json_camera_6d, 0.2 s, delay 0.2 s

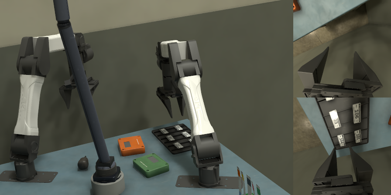R 113 62 1828, 9 94 32, -95 18 -25, 40. L -262 32 1851, 11 94 31, -96 2 27, 75. Camera 1619, -9 -93 -35
{"right": {"position": [0.113, 0.062, 1.828], "rotation": [0.297, 0.286, -0.911, -0.951, 0.179, -0.253], "gripper": 0.040}, "left": {"position": [-0.262, 0.032, 1.851], "rotation": [-0.246, 0.331, -0.911, -0.963, 0.018, 0.267], "gripper": 0.075}}

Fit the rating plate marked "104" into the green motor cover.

{"right": {"position": [0.111, 0.069, 1.833], "rotation": [0.320, 0.285, -0.904, -0.943, 0.190, -0.274], "gripper": 0.040}, "left": {"position": [-0.262, 0.032, 1.851], "rotation": [-0.246, 0.331, -0.911, -0.963, 0.018, 0.267], "gripper": 0.075}}
